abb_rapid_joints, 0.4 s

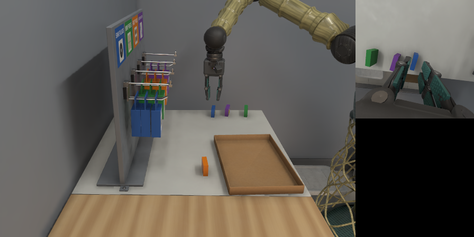R joints 164 64 6 119 -73 -68 -14, 574 -491 93, 0 0 -100, 71 -71 0, 29. Torso joints 554. Camera 1418 489 522, -52 -76 -38, -83 56 -1
MoveAbsJ [163.9,64.3,5.5,118.9,-72.8,-68.4,-14.4], vmax, fine, tool0;
g_MoveTo 28.9;
Set_torso [554.5];

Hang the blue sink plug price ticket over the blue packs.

MoveAbsJ [162.1,64.6,5.6,119.1,-73.9,-67.5,-14.8], vmax, fine, tool0;
